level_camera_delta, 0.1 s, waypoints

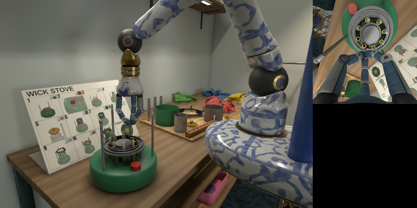R -82 218 615, -1 100 0, -81 0 58, 3, tips 0 -7 147, 9 5 146, -9 6 146. Base. Camera 394, 0 25 97, 100 -1 0

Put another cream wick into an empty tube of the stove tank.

R503509497500501501497t500505497i492496497m507495497 B500500500
